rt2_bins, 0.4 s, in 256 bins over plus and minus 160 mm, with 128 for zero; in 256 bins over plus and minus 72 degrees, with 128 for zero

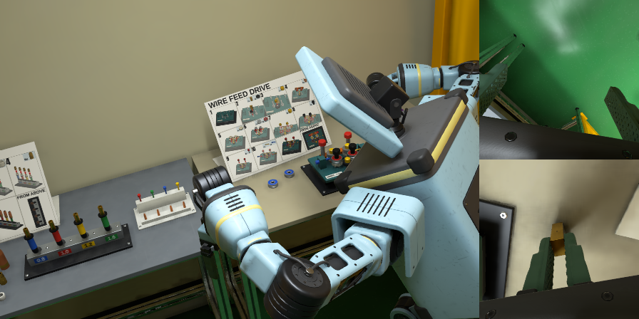R 350 -491 47, 0 1 -100, -22 -98 -1, 14. L 373 421 248, 0 0 -100, 0 100 0, 110. Base. Camera -248 1123 1118, 51 -67 -54, -84 -53 -14

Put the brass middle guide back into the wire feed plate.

0 128 129 141 128 128 130 255 128 128 128 128 128 128 0 128 128 128
